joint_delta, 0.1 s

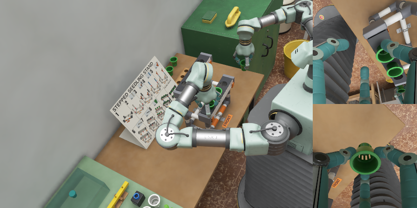R joints 91 52 -94 109 -123 105 7, 473 -267 146, 0 1 -100, -95 -30 -1, 37, tips 0 -25 146, 22 13 146, -24 14 146. L joints 91 42 -67 126 -123 133 51, 377 164 271, 0 -7 -100, 98 21 -1, 62, tips 0 39 146, 34 -19 146, -34 -20 146. Torso joints 331. Base. Camera -194 786 1329, 56 -36 -75, -70 -68 -20

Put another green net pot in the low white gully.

R551440523512524563551486t500507498i491494496m509494496 L525578477468512498396499t500499500i500500500m501500500 B500500500
